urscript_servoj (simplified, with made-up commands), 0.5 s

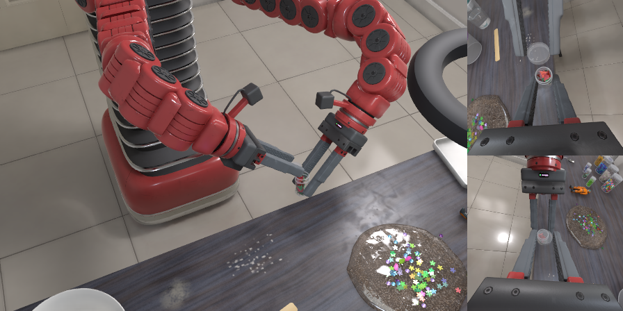R joints -23 33 16 2 46 -33 87, 764 56 124, 18 75 -63, 97 -4 22, 28. L joints 0 32 8 1 44 -33 77, 775 84 62, 20 -68 -70, -97 -3 -24, 25. Torso joints 426. Camera 1181 -240 750, -59 26 -77, 40 91 0
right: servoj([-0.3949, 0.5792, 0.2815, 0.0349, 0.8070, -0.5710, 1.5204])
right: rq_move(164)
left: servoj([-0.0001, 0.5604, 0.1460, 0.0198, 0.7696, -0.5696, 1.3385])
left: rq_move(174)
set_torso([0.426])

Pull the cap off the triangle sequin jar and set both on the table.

right: servoj([-0.3599, 0.5600, 0.2812, 0.0298, 0.8030, -0.5088, 1.7290])
right: rq_move(254)
left: servoj([-0.0928, 0.5257, 0.1910, 0.0606, 0.7644, -0.5442, 1.6434])
left: rq_move(254)
set_torso([0.423])
